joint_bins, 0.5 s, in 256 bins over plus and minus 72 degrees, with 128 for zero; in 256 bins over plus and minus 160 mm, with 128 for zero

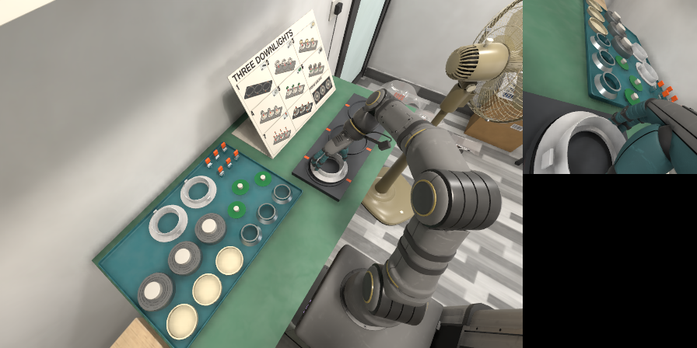R joints 67 18 12 97 32 80 -116, 335 -249 55, -1 1 -100, 62 78 0, 81, tips 12 -8 104, 20 86 105, 5 85 105. Torso joints 479. Base. Camera 234 185 688, 34 -38 -86, -80 -60 -5

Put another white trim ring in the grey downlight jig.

127 123 129 127 129 132 132 255 128 126 127 128 130 127 128 131 128 128 128 128 128
